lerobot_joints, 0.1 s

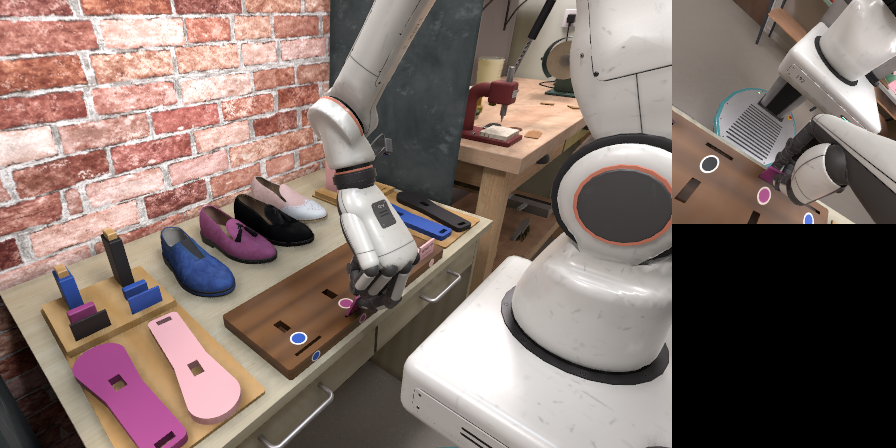R joints -3 12 137 -9 62 161, 358 22 67, 27 7 -96, -96 5 -27, 0, tips 21 54 176, 34 74 179, 9 76 178, -14 60 80, -31 59 72. Torso joints 508. Base. Camera 28 453 495, 60 -64 -48, -73 -68 0
{"j1.pos": -2.9, "j2.pos": 12.1, "j3.pos": 136.7, "j4.pos": -9.0, "j5.pos": 61.6, "j6.pos": 161.2, "grip.pos": 0, "thumb_x.pos": 21.2, "thumb_y.pos": 54.3, "thumb_z.pos": 176.2, "index_x.pos": 34.0, "index_y.pos": 73.8, "index_z.pos": 178.7, "middle_x.pos": 9.1, "middle_y.pos": 75.7, "middle_z.pos": 177.6, "ring_x.pos": -14.2, "ring_y.pos": 60.3, "ring_z.pos": 79.6, "little_x.pos": -31.2, "little_y.pos": 59.4, "little_z.pos": 72.2, "t1.pos": 508.1, "forward.pos": 0.0, "left.pos": 0.0, "turn_left.pos": 0.0}

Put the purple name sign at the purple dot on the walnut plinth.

{"j1.pos": -2.4, "j2.pos": 17.1, "j3.pos": 130.9, "j4.pos": -12.2, "j5.pos": 70.0, "j6.pos": 158.9, "grip.pos": 0, "thumb_x.pos": 23.4, "thumb_y.pos": 73.5, "thumb_z.pos": 169.5, "index_x.pos": 31.1, "index_y.pos": 62.9, "index_z.pos": 174.6, "middle_x.pos": 7.7, "middle_y.pos": 66.8, "middle_z.pos": 173.5, "ring_x.pos": -14.5, "ring_y.pos": 59.8, "ring_z.pos": 80.0, "little_x.pos": -30.7, "little_y.pos": 59.3, "little_z.pos": 72.2, "t1.pos": 508.1, "forward.pos": -0.1, "left.pos": -0.1, "turn_left.pos": 0.0}
